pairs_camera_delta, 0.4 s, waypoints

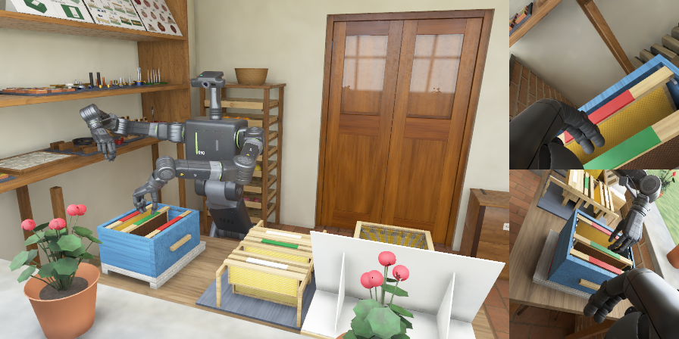R -669 -55 1675, -1 96 27, 74 19 -65, 28, tips 15 25 124, 23 67 126, 7 68 125, -10 40 66, -21 39 59. L -421 161 1438, -3 95 31, 93 14 -33, 27, tips 15 -25 124, 23 -67 126, 6 -68 126, -10 -40 66, -22 -39 60. Base. Camera 785, 1 -96 -27

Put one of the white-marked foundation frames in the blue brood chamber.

R: position x=+0 y=+0 z=+0 rotation rx=+0.0 ry=+0.0 rz=+0.1 grip=-1 thumb thumb_x=+0 thumb_y=+0 thumb_z=+0 index index_x=+0 index_y=+0 index_z=+0 middle middle_x=+0 middle_y=+0 middle_z=+0 ring ring_x=+0 ring_y=+0 ring_z=+0 little little_x=-1 little_y=+0 little_z=-1 | L: position x=+145 y=+17 z=-67 rotation rx=+1.6 ry=-25.5 rz=-11.3 grip=+1 thumb thumb_x=+0 thumb_y=+1 thumb_z=+0 index index_x=+0 index_y=+0 index_z=+0 middle middle_x=+0 middle_y=+0 middle_z=+0 ring ring_x=+0 ring_y=+0 ring_z=+0 little little_x=+1 little_y=+0 little_z=+0 | base forward=+0 left=+0 turn_left=+0.0
